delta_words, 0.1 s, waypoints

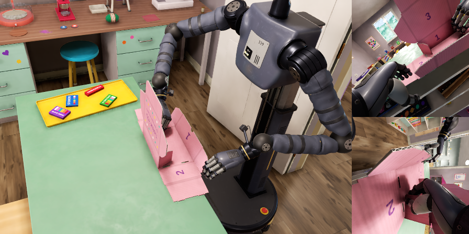R -21 983 1066, -46 77 -44, 70 0 -72, 0, tips 22 47 120, 20 60 125, 4 53 122, -12 54 122, -28 56 109. L 214 968 830, -37 93 -4, 88 36 30, 57, tips 15 -11 124, 21 -83 125, 4 -83 125, -12 -83 121, -28 -85 109. Base. Camera 1853, 5 64 76, 100 -7 0

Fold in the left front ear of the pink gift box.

R right 6 down 16 tipaway 1 ccw 1 tipright 1t499529481i499475489m500496498r500500500l500500500 L right 39 down 12 away 15 tipaway 0t500500500m500499499r500500500 B500500500
